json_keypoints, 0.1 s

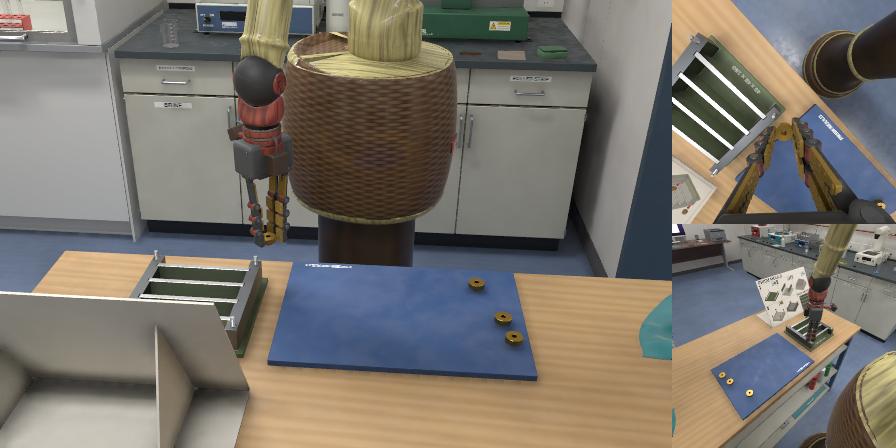R -51 -496 117, 1 0 -100, 49 87 1, 26. Base. Camera 407 -1542 749, -26 84 -48, 95 30 0
{"arm": {"points": [-51.6, -496.7, 236.6, -61.9, -516.2, 116.4, -39.2, -476.2, 116.8]}, "base": [0.0, 0.0, 0.000]}

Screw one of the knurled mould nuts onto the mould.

{"arm": {"points": [-72.0, -503.8, 228.0, -75.0, -513.7, 108.0, -67.7, -494.2, 108.0]}, "base": [0.0, -0.1, 0.000]}
